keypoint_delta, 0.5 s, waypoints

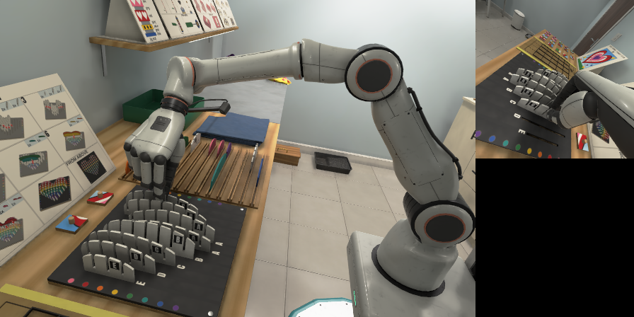R -132 411 569, -3 100 -8, -29 -8 -95, 0, tips 22 55 177, 24 76 179, 9 64 89, -14 61 79, -31 60 72. Base. Camera 1302, 5 46 89, 99 -12 0

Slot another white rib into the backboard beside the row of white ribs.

R498494500503499500503499500t500494499i499505499m500499500r500500500l501500500 B500500500
